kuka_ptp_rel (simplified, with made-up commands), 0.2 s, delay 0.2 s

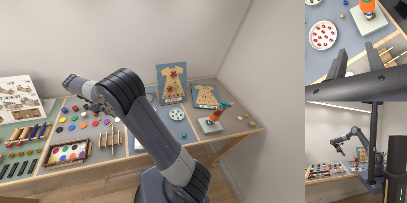R joints -43 47 59 -18 108 -29, 428 253 201, -20 -59 -78, -95 31 1, 36. Torso joints 476. Base. Camera 18 138 700, 66 -14 -74, -21 -98 0

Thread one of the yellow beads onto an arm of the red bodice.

PTP_REL {A1 -0.06, A2 6.77, A3 -5.61, A4 1.05, A5 -3.28, A6 0.41}
